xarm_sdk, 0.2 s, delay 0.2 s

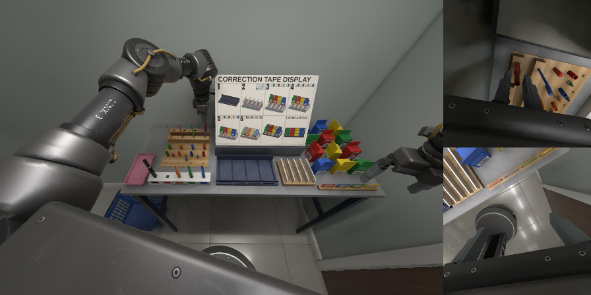R 445 -385 210, 0 0 -100, 0 -100 0, 110. L 685 270 112, 0 0 -100, -96 -26 0, 21. Camera 125 21 597, 63 18 -76, 27 -96 0
right.set_servo_cartesian([445.4, -385.3, 210.1, 180.0, 0.0, 0.0])
right.set_gripper_position(850)
left.set_servo_cartesian([685.5, 269.6, 111.9, 179.9, -0.2, -74.8])
left.set_gripper_position(159)

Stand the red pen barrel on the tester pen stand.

right.set_servo_cartesian([445.2, -385.1, 210.3, 180.0, 0.0, -0.1])
left.set_servo_cartesian([685.7, 269.6, 105.5, 180.0, -0.2, -74.7])
